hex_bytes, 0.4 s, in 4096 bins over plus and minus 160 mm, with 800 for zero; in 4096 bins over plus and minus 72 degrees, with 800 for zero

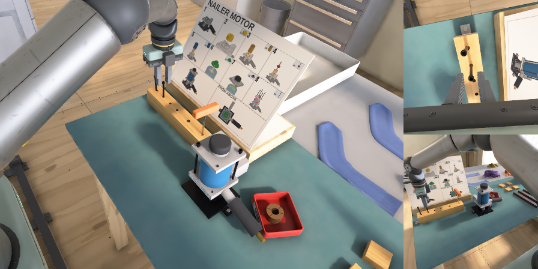R -73 533 759, 0 100 0, 84 0 55, 22. Camera 1474, 7 71 70, 100 -9 0

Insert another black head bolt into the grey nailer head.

801804824800800800CBC
